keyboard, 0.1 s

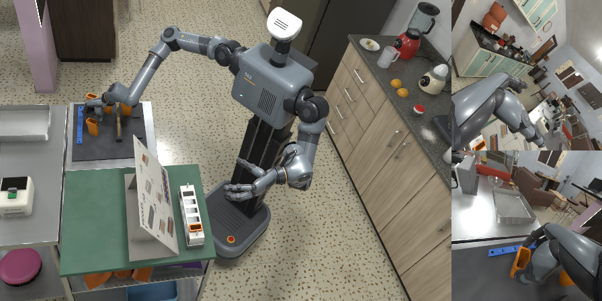R -393 1374 1298, -12 96 -24, -88 1 47, 34, tips 17 10 124, 26 75 126, 6 44 75, -13 40 66. L 195 988 762, -92 16 35, 33 -14 93, 96, tips 17 13 122, 29 -106 123, 6 -107 125, -18 -107 121. Base. Camera 2351, 13 75 65, 99 -17 0

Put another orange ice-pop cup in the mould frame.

R> r5 x17 thumb 0 4 -1 index 0 -3 -1 middle 0 0 -1 ring 0 0 -1
